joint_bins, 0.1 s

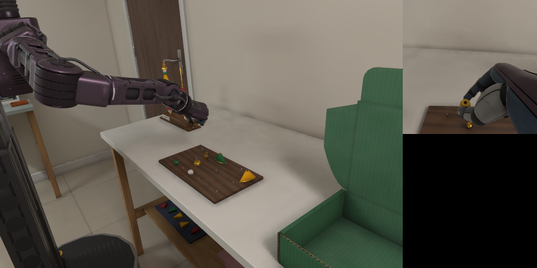R joints 22 76 -40 98 84 -26 37, 493 -328 151, 14 56 -82, 97 -25 0, 5, tips 12 26 104, 13 50 106, 6 38 53, -8 36 47, -19 35 43. Torso joints 712. Base. Camera 111 -1112 458, 42 83 -38, 87 -48 -9

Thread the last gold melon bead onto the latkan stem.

140 119 126 133 116 114 139 0 128 128 128 128 128 128 128 128 128 128 128 128 128 128 128 128 128 128 128
